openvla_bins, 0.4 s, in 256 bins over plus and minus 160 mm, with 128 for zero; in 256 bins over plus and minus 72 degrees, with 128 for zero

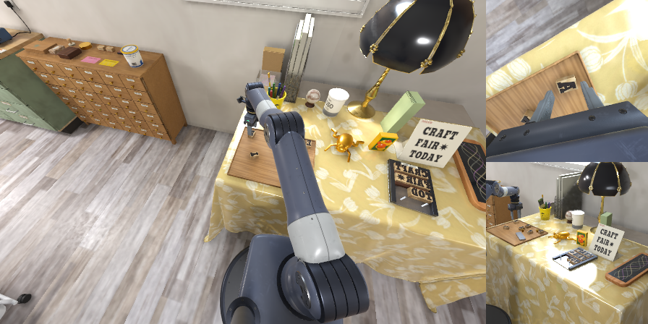R 48 -171 948, 0 55 83, 43 -75 50, 54. Base. Camera 751, 0 -56 -83

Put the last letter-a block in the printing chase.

128 137 141 128 128 128 125 128 128 128
